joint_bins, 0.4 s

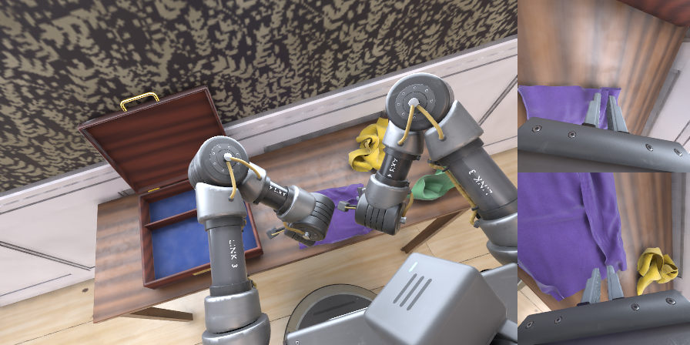R joints 113 -9 -131 142 -72 -32 155, 414 -137 41, 50 -8 -86, 85 -12 51, 13. L joints 107 -3 -121 132 -72 -34 125, 442 60 39, 51 -9 -86, 85 -12 52, 13. Torso joints 608. Base. Camera 128 145 883, 51 -1 -86, -26 -95 -15

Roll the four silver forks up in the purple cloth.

135 162 145 128 146 150 82 43 136 137 140 128 134 159 116 44 128 128 128 128
